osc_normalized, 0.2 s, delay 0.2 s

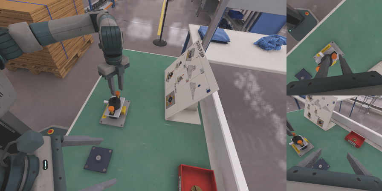R 619 -99 187, 57 42 -71, 59 -81 0, 110. L 556 230 121, 1 -1 -100, 52 85 -1, 38. Base. Camera 714 -188 590, -4 66 -75, 98 16 8

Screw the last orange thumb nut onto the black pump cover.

[0.000, 0.000, 0.000, 0.000, 0.000, 0.000, -0.72, 0.004, -0.005, 0.088, -0.188, -0.010, 0.580, 0.40, 0.000, 0.000, 0.000]
